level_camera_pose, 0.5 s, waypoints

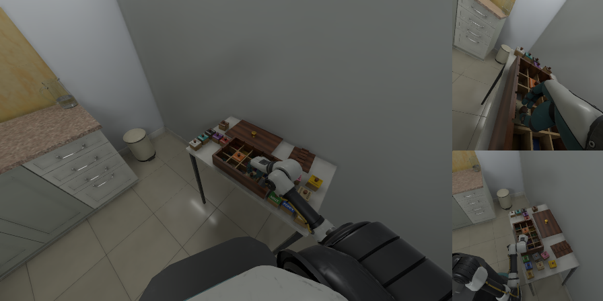R 128 622 418, -14 98 14, -56 -19 81, 17, tips 15 31 124, 23 63 126, 7 63 125, -10 40 60, -22 40 56. Base. Camera 699, 0 74 68, 100 0 0
R532656354486598514444481581017t500500500i500500500m500500500r500500500l500500500 B500500500

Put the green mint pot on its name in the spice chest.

R532646355486598514444480581016t501500500i500499500m500501500r500500505l501499504
